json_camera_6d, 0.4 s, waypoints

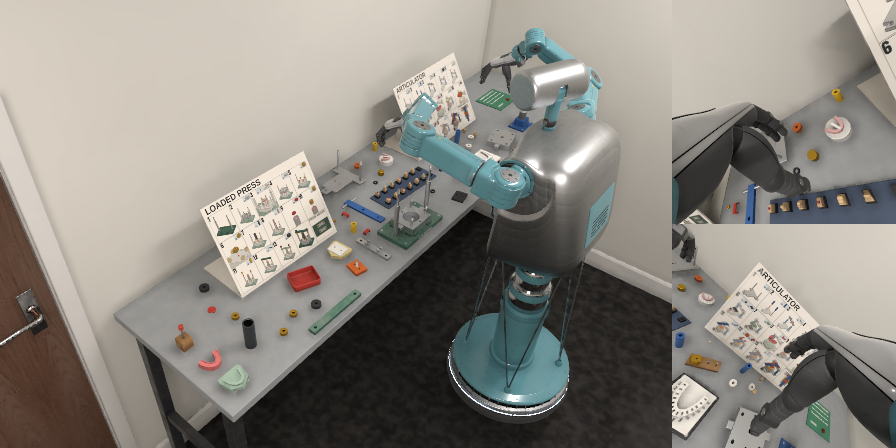R 594 -514 2298, 0 76 65, -76 -42 50, 96, tips 15 -12 123, 21 106 124, 4 106 125. L 212 -290 2274, 0 76 65, 91 27 -32, 70, tips 15 -5 125, 21 -89 126, 4 -90 125. Base. Camera 1388, 0 -76 -64
{"right": {"position": [0.594, -0.514, 2.298], "rotation": [-0.651, 0.492, -0.578, -0.759, -0.419, 0.498], "gripper": 0.096, "thumb": [0.015, -0.012, 0.123], "index": [0.021, 0.106, 0.124], "middle": [0.004, 0.106, 0.125]}, "left": {"position": [0.212, -0.290, 2.274], "rotation": [0.415, -0.590, 0.693, 0.910, 0.267, -0.318], "gripper": 0.070, "thumb": [0.015, -0.005, 0.125], "index": [0.021, -0.089, 0.126], "middle": [0.004, -0.090, 0.125]}, "base": [0.000, 0.000, 0.000]}

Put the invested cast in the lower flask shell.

{"right": {"position": [0.594, -0.514, 2.298], "rotation": [-0.651, 0.492, -0.579, -0.759, -0.419, 0.498], "gripper": 0.096, "thumb": [0.015, -0.012, 0.123], "index": [0.021, 0.106, 0.124], "middle": [0.004, 0.106, 0.125]}, "left": {"position": [0.213, -0.290, 2.274], "rotation": [0.415, -0.590, 0.693, 0.910, 0.266, -0.318], "gripper": 0.070, "thumb": [0.015, -0.005, 0.125], "index": [0.021, -0.089, 0.125], "middle": [0.004, -0.089, 0.125]}, "base": [0.067, -0.052, -0.007]}
